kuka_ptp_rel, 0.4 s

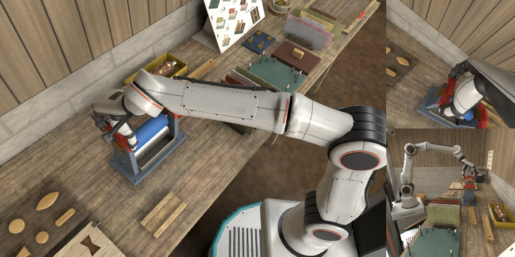R joints 11 8 90 -34 58 16, 673 -151 213, -1 1 -100, 82 -57 -1, 93, tips 22 8 177, 34 123 178, 8 123 178, -14 60 80, -31 60 72. Torso joints 380. Base. Camera 449 299 915, 1 -58 -82, -100 -9 5

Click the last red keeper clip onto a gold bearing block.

PTP_REL {A1 0.07, A2 0.04, A3 0.29, A4 0.07, A5 -0.40, A6 0.17}
GRIP(78.3)
